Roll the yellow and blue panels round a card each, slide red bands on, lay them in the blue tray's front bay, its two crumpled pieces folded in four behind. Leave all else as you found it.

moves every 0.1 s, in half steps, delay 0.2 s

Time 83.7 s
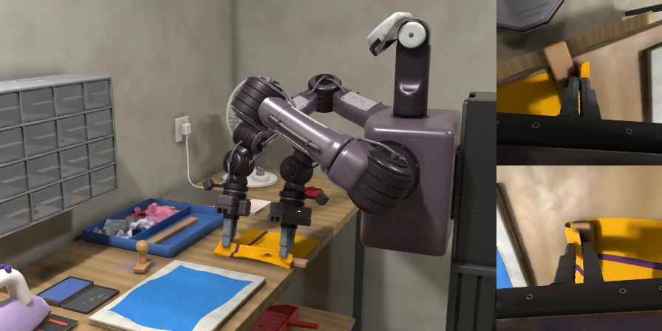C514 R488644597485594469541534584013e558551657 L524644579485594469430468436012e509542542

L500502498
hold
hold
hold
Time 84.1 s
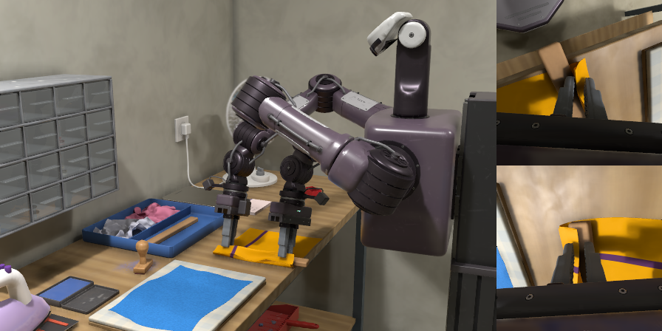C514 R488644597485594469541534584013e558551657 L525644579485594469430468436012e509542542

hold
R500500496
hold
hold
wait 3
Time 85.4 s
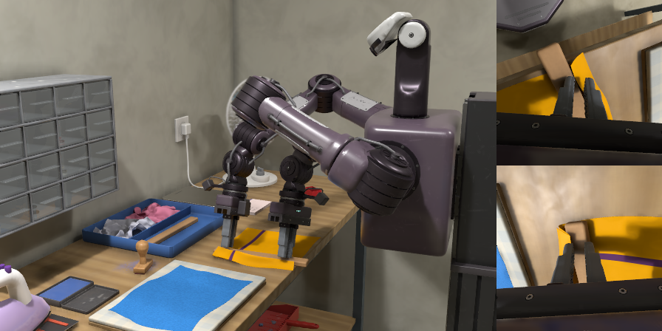C514 R488644597486594469541534584013e558551657 L524644579485594469430468436012e509542542

R509498515 L509500515500506498500e522486518
R511498515 L511500517500508498500e522488518
R509500515 L509500515
R509500515 L509500513
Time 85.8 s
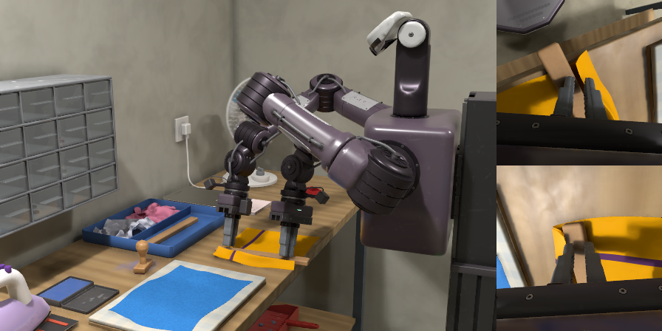C514 R489644600485594469541535584013e560551659 L526644582485594469427468439012e513540545

R509500515 L509502515
R509500515 L509502515
R509498515 L511500517
R509498515502500500500 L511500517502500500500
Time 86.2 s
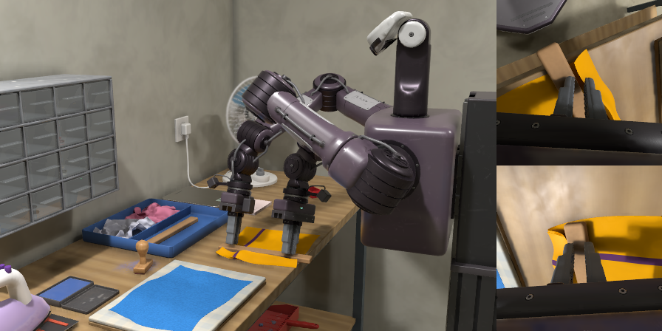C514 R491644604485594469541534584013e563551661 L528644586485594469427468440012e515541548

R509498515504500498500 L509500515504500498500
R509496513506500498500 L509498513506500498500
R507492511506500498500 L507494511508500497500
R509488511508500497500 L507488509508500497500
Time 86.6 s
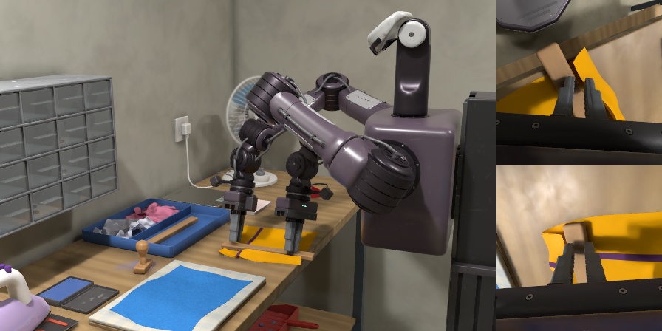C514 R493644608486595471542532585013e564550662 L530644590486595471426471439012e516541549

R507484507510500495500 L507484509510500495500
R506482505510500495500 L507484507510500495500
R504484504510500495500 L504484504510500495500
R504488504508500495500 L504486504508500495500
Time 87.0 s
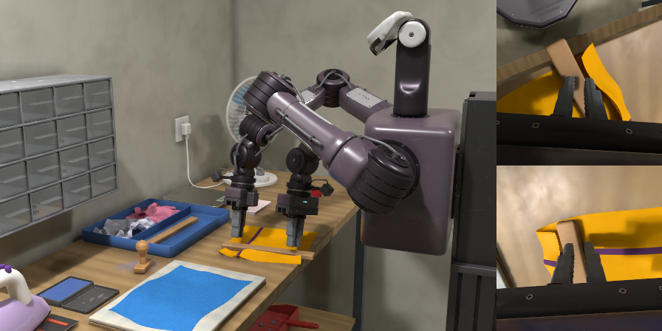C514 R494641610489597477543526587013e564547660 L531641592489597477426477437012e514540546

R502492502506500498500 L502492502
R502496500
hold
hold
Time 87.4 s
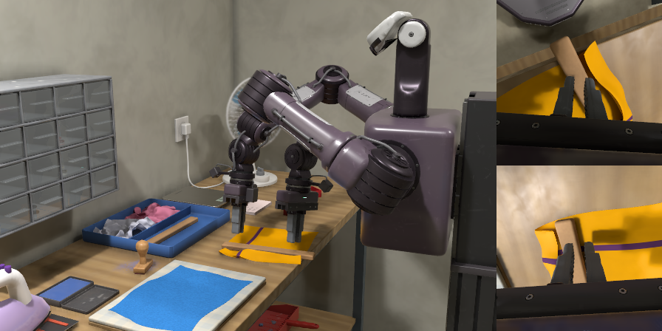C514 R494640611491598481543521588013e563545658 L531640593491598480425480437012e513540544

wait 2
L500498496
hold
L502498496
hold
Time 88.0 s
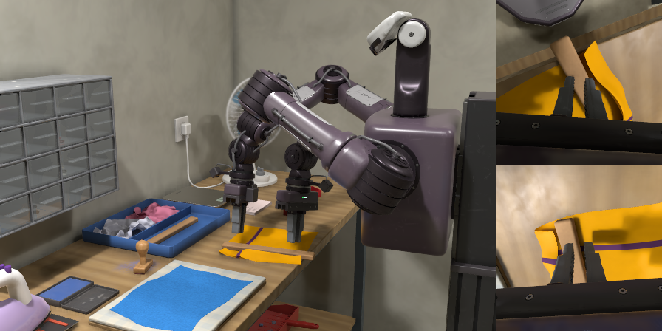C514 R495640611491598481543521588013e563545658 L531640593491598480425480437012e513540544

hold
hold
L497498492504500500503
L497494484508498497511
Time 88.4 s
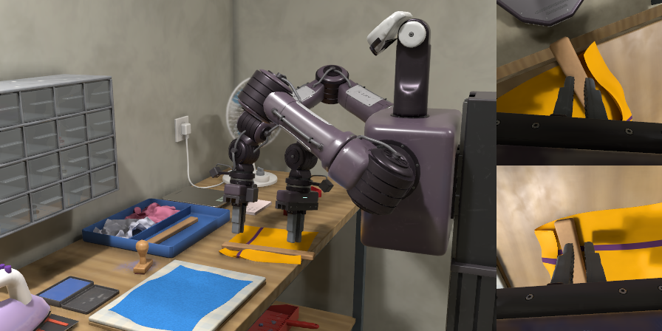C514 R495640611491598481543521588013e563545658 L531639593491598480425480437012e513540544

L491490471513496493500e453512442
L487486459519496490520e431532416
R500498496 L481486445523496490500e427540392
L477486436521494492506e442532382
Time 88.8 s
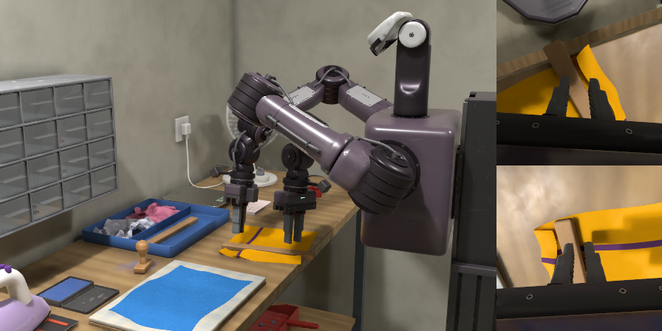C514 R495640611491598481543521588013e563545658 L529638587496599490426490434035e503542531

L472492428514492495500e469506390
L470500424504492498504e488488405
L470502428500492500500e495492420
L475502440500494500500e498500434
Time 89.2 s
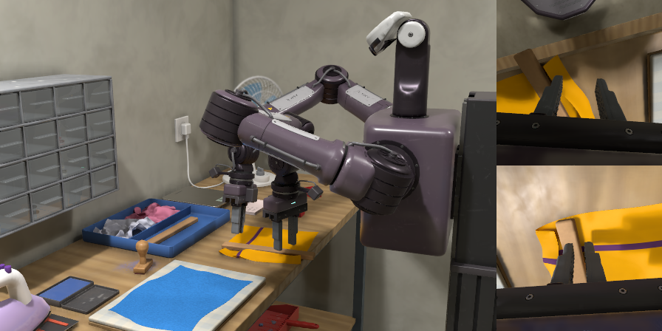C514 R494640610491598481543521588013e563545658 L523636572500600501429501429045e495544507

L482502457498496500500
L490502473498498500500
L495500488
hold
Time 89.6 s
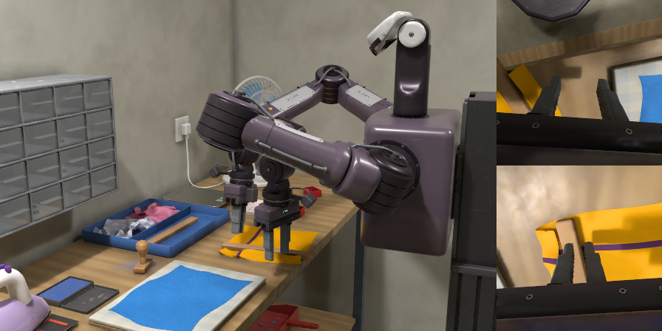C514 R494640610491598481543521588013e563545658 L519637562500600501432501427045e495545496

hold
hold
hold
hold
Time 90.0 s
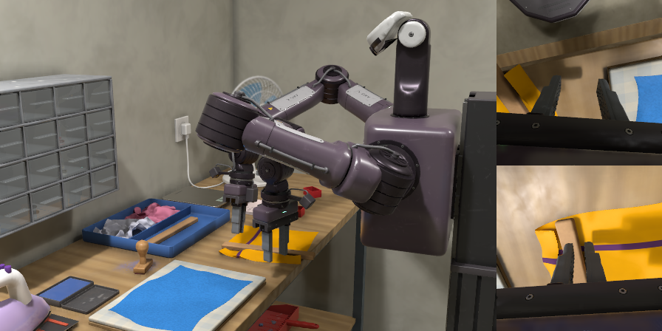C514 R494640611491598481543521588013e563545658 L518637562500600500432500427045e495545496

L502498502
hold
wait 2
R507500493502498500503
R513500487506496498512
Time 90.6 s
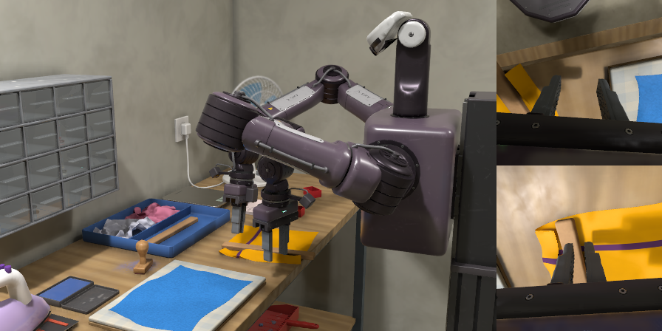C514 R494640611491598481543521588013e563545658 L518637562500600500432500427045e495545496

R522500478512494495500
R530502471518490494521e475478464
R533502467519488492500
R532502469519490492503
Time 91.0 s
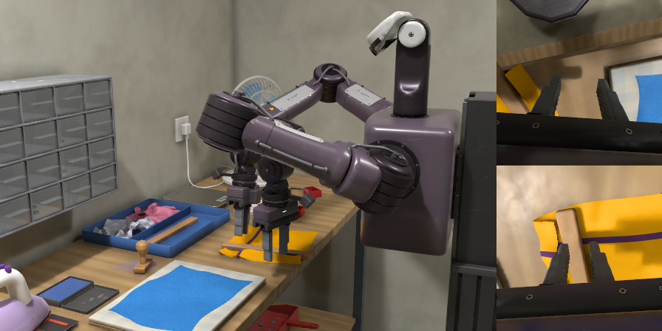C514 R499640606495599489539513591034e560542654 L518637562500600500432500427045e495545496

R524502476514492495500
R515500487508496497500
R507498493504498498500
hold
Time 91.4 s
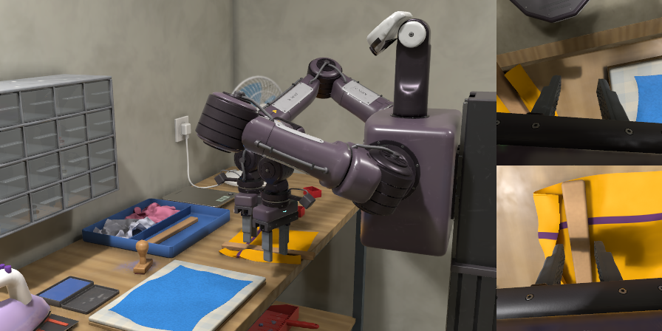C514 R504641601499600499534501594037e555540647 L518637562500600500432500427045e495545496

hold
hold
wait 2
R504500502
hold
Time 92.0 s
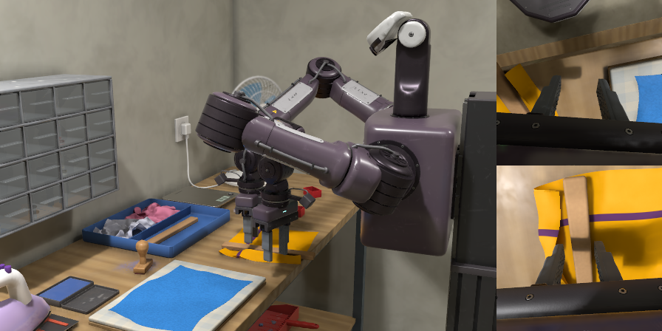C514 R504641601500600500533500594037e555539646 L518637562500600500432500427045e495545496

R502498502
hold
hold
R502506500
R502514500
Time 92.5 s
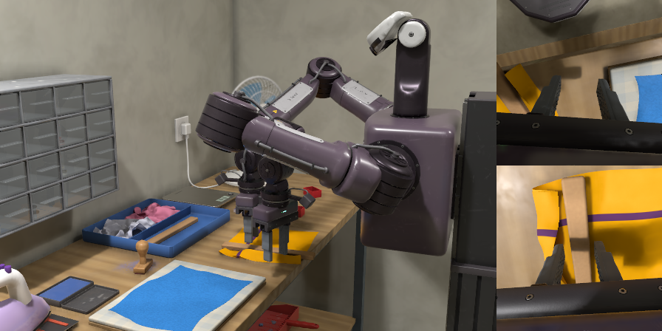C514 R504641601500600500533500594037e555539647 L518637562500600500432500427045e495545496

R502522500
R502528500
R504526500
R502516500
